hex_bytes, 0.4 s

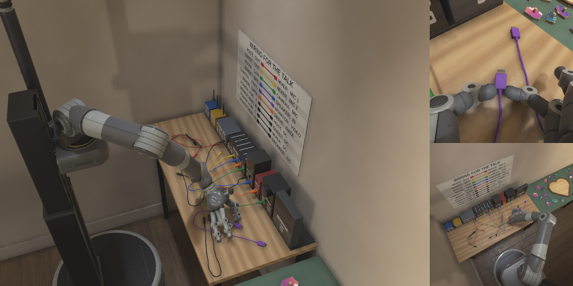R 76 1366 1089, 57 68 -47, -50 -16 -85, 11, tips 0 -20 160, 30 95 176, 0 15 160, -30 103 172. Base. Camera 1382, -1 64 77, 100 1 0

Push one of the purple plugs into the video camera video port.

8E88057448188097E3FFF800800800800800800800800800800800800800800800
